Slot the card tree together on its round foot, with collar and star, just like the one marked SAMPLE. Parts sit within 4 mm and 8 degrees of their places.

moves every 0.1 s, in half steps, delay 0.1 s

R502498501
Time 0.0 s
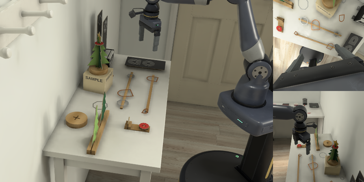C531 R524656611500600500451500587110e606584599

R502494501
R500482500e500482500
R501466498e500464500
R503452499e500454500
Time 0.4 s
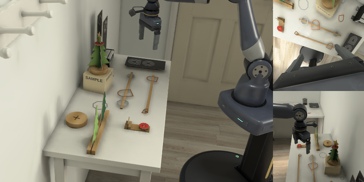C531 R524653611500600500451500587110e606583599

R502446501e503456499
R502448501e502458501
R502454501e500458500
R500460500e500458500
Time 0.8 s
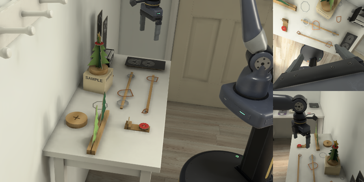C531 R524644611500600500451500587110e607573599

R500460500e500458500
R501462498e500458500
R503474499e500462500
R502490501
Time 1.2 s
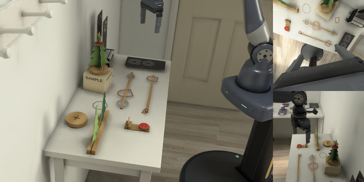C531 R524634611500600500451500587110e607564599

hold
hold
hold
hold
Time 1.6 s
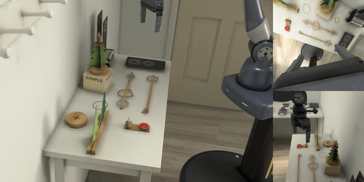C531 R524634611500600500451500587110e606562599

B501501500
B507504500
B518509500
B529514500
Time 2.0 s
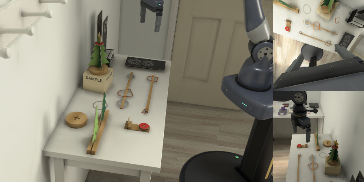C531 R524634610500600500451500587110e606562598

B538519500
B546523500
B552526500
B557528500
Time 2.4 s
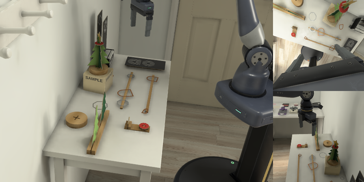C531 R511634594500600500451500587110e595562584

B558528500
B557528500
B553527500
B548524500
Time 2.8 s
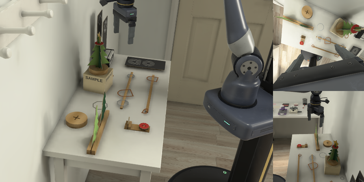C531 R493634572500600500451500587110e578562562

B541521500
B532516500
B522511500
B511505500
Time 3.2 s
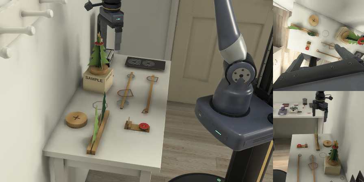C531 R483634557500600500451500587110e566562546

hold
hold
hold
hold
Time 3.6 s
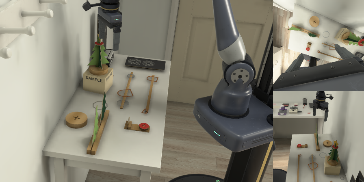C531 R482634556500600500451500587110e564562544

R500502496500514500491
R502506489500532500479
R500516484500548500500
R498524483500558500481
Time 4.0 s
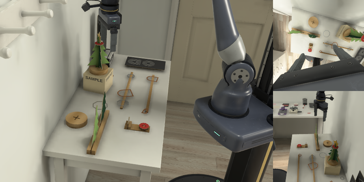C531 R482635555500600500461500592098e564562544

R497532482500564500500
R498538483500566500488
R498542483500566500500
R499544486500564500489
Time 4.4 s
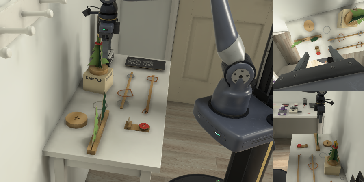C531 R481643550500600500514500599068e562563542

R499542486502564501500
R501544487500566500490
R499546486500566500500
R498548487500564500490
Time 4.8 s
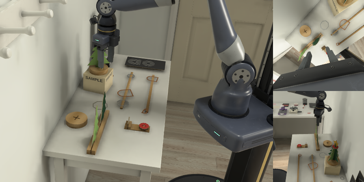C531 R480653547501600500559500581050e559564542

R498548487501566503500
R502550489499566502489
R502548489500564500500
R500548488500566500500
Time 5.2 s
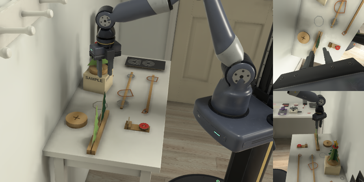C531 R480664545500600500590500544030e555567541

R499546490500564500500
R500544493500560500500
R502536497500550500500
R501522498501534503500
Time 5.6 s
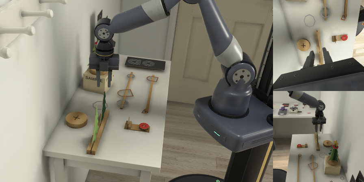C531 R479674543501600500600499499030e551570540

R502510501501518503500
R502502501500506500500
hold
hold
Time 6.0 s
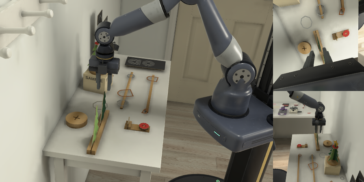C531 R479676543500600500599500486030e550571540

hold
hold
R503498499
hold
hold
R502498501
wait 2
R502516501
R503534502500500500493
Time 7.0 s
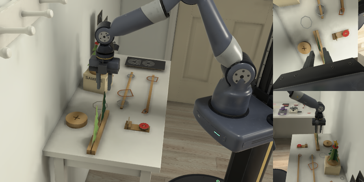C531 R479676542500600500599500487030e550571540

R503540502
R502536501499500502486
R503532499
R503526499
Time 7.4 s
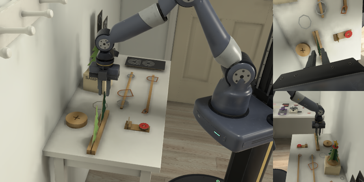C531 R480684543500600500599500487016e546574540

R502518501
hold
hold
R501498498500500500484
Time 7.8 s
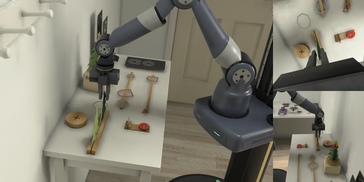C531 R480688543500600500599500487016e545575540

hold
R502498501
hold
hold
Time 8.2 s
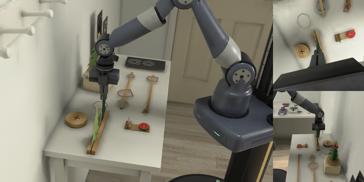C531 R479688543500600500599500487002e545575540

hold
R503484499
R503468499
R500458500501502498500
R493460500500504500500
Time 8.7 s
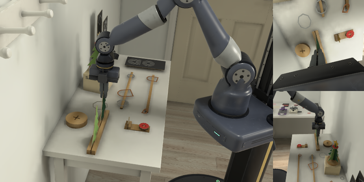C531 R480684543500600500599500487002e546574540

R470458499500508500500
R446462497500512500500
R426474496500514500500
R415490495500516500500
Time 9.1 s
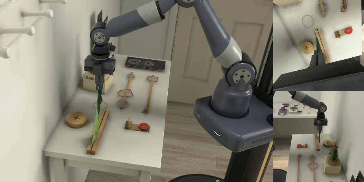C531 R473676542500600500598500481002e546574540

R417508496500516500500
R430522496499514502500
R454528496501510503500
R479528497501506503500
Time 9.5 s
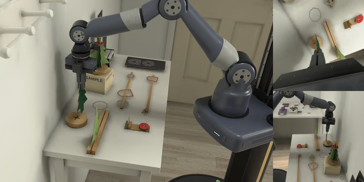C531 R456677541501600500595499470002e534587540

R494518499
R501506503500502500500
hold
hold
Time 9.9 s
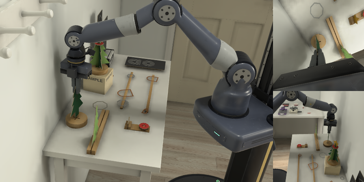C531 R453681541500600500594500467002e531590539

R503498499
R501500498
R499504497
R500508500
R502510501
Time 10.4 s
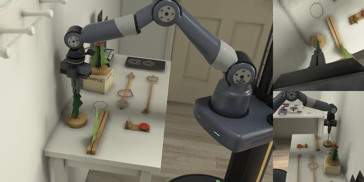C531 R452681541500600500594500467002e531591539

R502508501
R503506499
R503506499
R502510501
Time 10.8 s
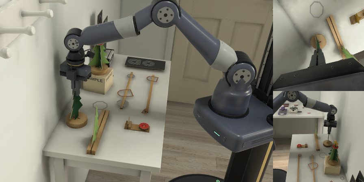C531 R452684541500600500594500467002e530592539

R502510501
R502508501
R502508501
R502510501
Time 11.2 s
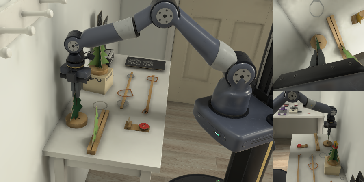C531 R452686541500600500594500467002e529593539

R503508499
hold
R502498501
R502498501
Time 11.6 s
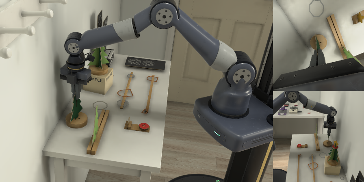C531 R452687541500600500594500467002e529593539

hold
hold
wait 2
R503498499500500500517
hold
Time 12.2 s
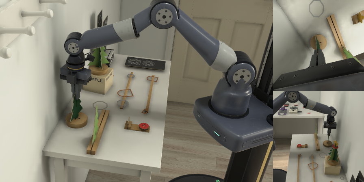C531 R452687541500600500594500467002e529593539

hold
hold
hold
hold
R502478501
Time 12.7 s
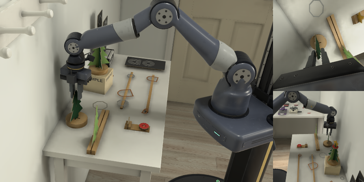C531 R452687541500600500594500467019e529593539

R502458501
R504444498499498502500
R508440491500496500504
R521444473500494500500
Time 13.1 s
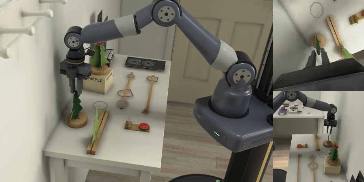C531 R452680540500600500594500467019e531590539

R535450451500490500500
R548458438500488500500
R551466428500488500505
R554474423500490500500
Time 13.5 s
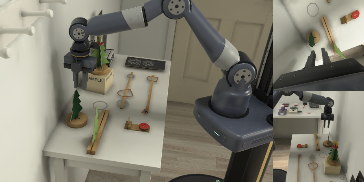C531 R459669531500600500596500474023e538581535

R554482423500490500500
R554494427498488499500
R547506435498488499500
R532516456500492500500
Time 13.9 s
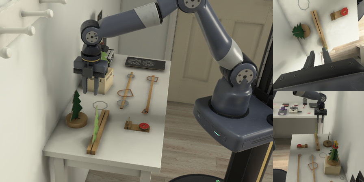C531 R470666514499600500598501482028e547574528

R519522476500494500503
R508516493
R503506499
hold
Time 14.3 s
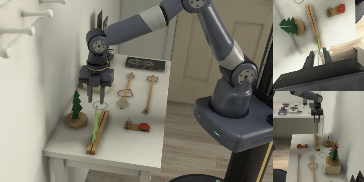C531 R475670508500600500599500486031e549573525

hold
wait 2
R502516501500500500496
R500534500500500500485
R500540500
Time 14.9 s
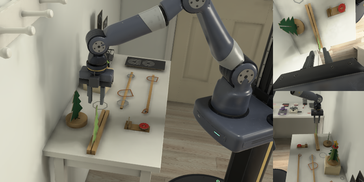C531 R475671508500600500599500486028e548573525

R502532501
R502518501
hold
hold
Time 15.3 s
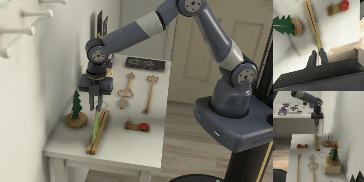C531 R475678508500600500599500486016e545576524

R502498501500500500484
hold
hold
hold
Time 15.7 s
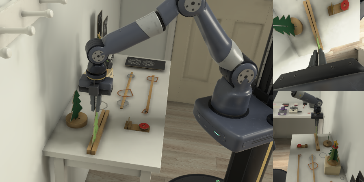C531 R475678508500600500599500486002e545576524

hold
hold
R502482501
R502464501500498500500
R501454505500492500500
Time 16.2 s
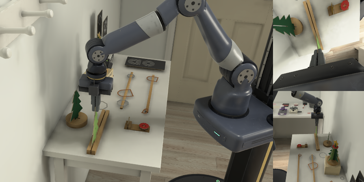C531 R475677508500600500599500486002e546576524

R502450513498482499500
R501440533498464499500
R500430556500448500500
R491424571500438500500
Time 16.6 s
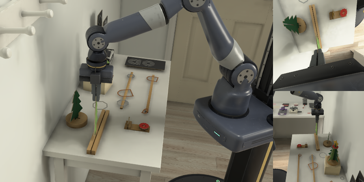C531 R475666511500600500600500501002e550572527

R482426575500438500500
R471426573500436500500
R462430568500436500500
R452438562500436500500
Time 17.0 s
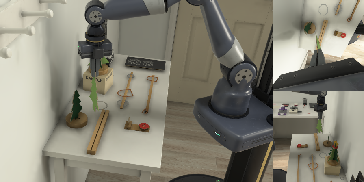C531 R472652525500600499591501541002e552569534

R442444556500436500500
R440460544502436501500
R441476533502438501500
R458496520500452500500
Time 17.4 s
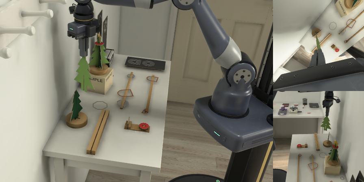C531 R460639537500600499562501578002e543576538

R478510510500468500500
R492510502500482500500
hold
hold
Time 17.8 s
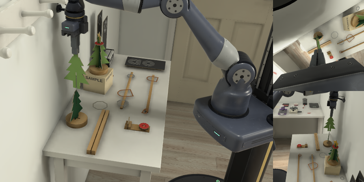C531 R452639541501600500533500594002e536583540

hold
hold
R503502499501502503500
R501504498502502504500
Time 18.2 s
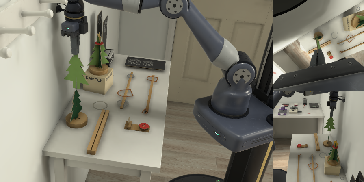C531 R452639541501600500533500594002e536584539

R503508499
R502514501
R502524501
R502532501499500502500
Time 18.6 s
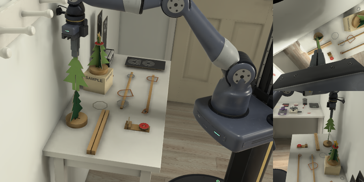C531 R452641541499600501534500594002e537583539

R502548501
R502560501
R503556499
R503540499
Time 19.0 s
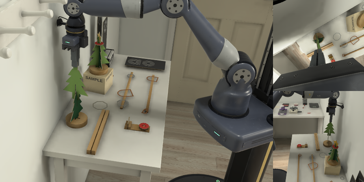C531 R452652541498600500534500594002e537583539

R504520500
R503506502
R502498501
hold
hold
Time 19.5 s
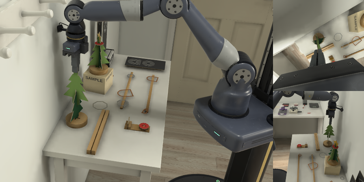C531 R452657541498600500534500594002e536584539

R504500500
R509502501
R507506500
R504508500
R503510499
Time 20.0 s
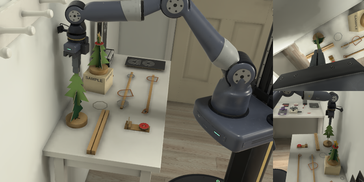C531 R453658541498600500534500594002e537583539

R502510501
R502510501
R502510501
R502510501
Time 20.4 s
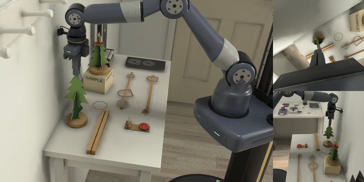C531 R453661541498600500534500594002e536584539

R502510501
R502510501
R502510501
R502510501
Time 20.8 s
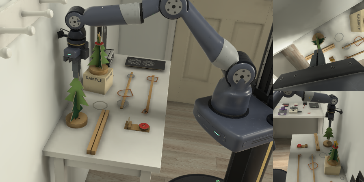C531 R453663541498600500534500594002e536584539

R502508501
R502508501
R502510501
R502510501
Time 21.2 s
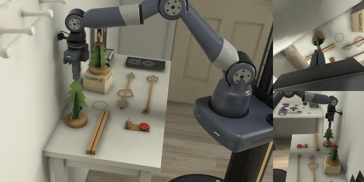C531 R453666541498600500534500594002e535585539

R503510499
R503510499
R502510501
R502508501
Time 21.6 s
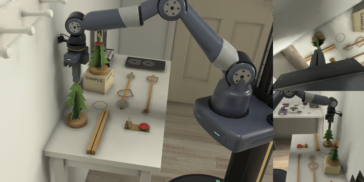C531 R453668541498600500534500594002e535586539

R502508501
R503510499
R503510499
R502510501
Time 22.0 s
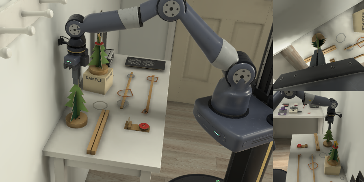C531 R453671541498600500534500594002e534586539

R502510501
R502510501
R503510499
R503510499
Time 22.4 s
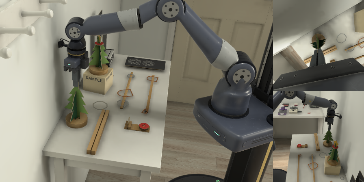C531 R453673541498600500534500594002e533587539

R502510501
R502510501
R502508501
R502508501
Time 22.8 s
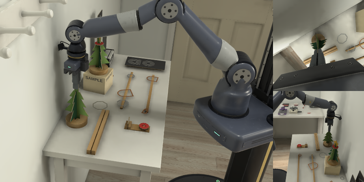C531 R453676541498600500534500594002e533588539

R502510501
R503508499
R503504499
R502498501
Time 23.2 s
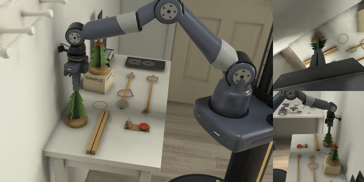C531 R453678541498600500534500594002e532589539

hold
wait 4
R503498499500500500517
hold
hold
